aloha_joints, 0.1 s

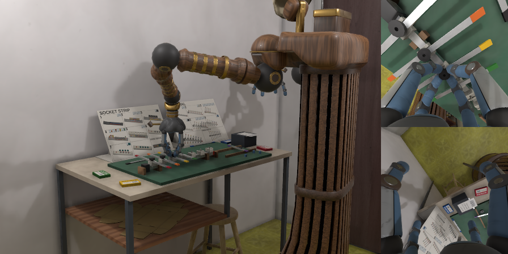R joints 102 116 -95 106 114 -79 -89, 450 -678 318, 0 0 -100, 0 100 0, 195, tips 0 -110 179, 109 0 179, 0 109 179, -109 0 179. L joints 54 103 -114 122 89 -63 -126, 564 261 88, 0 0 -100, 98 -18 0, 20, tips 0 20 178, 20 0 178, 1 -20 178, -20 1 178. Torso joints 345. Base. Camera -612 1918 573, 53 -83 -17, -84 -54 0
[0.950, 1.802, -1.982, 2.125, 1.559, -1.106, -2.192, 0.10, 0.000, 0.020, 0.178, 0.020, 0.000, 0.178, 0.001, -0.020, 0.178, -0.020, 0.001, 0.178, 1.778, 2.025, -1.653, 1.851, 1.993, -1.376, -1.558, 1.00, 0.000, -0.110, 0.179, 0.109, 0.000, 0.179, 0.000, 0.109, 0.179, -0.109, 0.000, 0.179, 0.345, 0.000, 0.000, 0.000]

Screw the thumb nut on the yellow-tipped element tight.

[0.955, 1.802, -1.978, 2.127, 1.559, -1.101, -2.592, 0.04, 0.000, 0.020, 0.178, 0.020, 0.000, 0.178, 0.000, -0.020, 0.178, -0.019, 0.001, 0.178, 1.778, 2.025, -1.654, 1.852, 1.993, -1.375, -1.558, 1.00, 0.000, -0.110, 0.179, 0.109, 0.000, 0.179, 0.000, 0.109, 0.179, -0.109, 0.000, 0.179, 0.345, 0.000, 0.000, 0.000]
